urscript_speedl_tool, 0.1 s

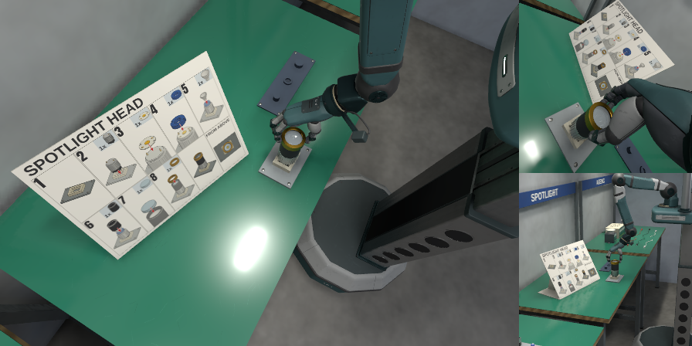R 131 625 367, -2 100 -2, -99 -1 13, 53, tips 14 11 124, 24 79 125, 7 79 125. Camera 757, 7 92 40, 100 -8 0

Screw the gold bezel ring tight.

speedl(in_tool([-0.009, -0.002, 0.001, -0.38, 1.18, 1.49]), a=5)
rq_move(153)
set_thumb([0.000, 0.000, 0.000])
set_index([0.000, 0.000, 0.000])
set_middle([0.000, 0.000, 0.000])
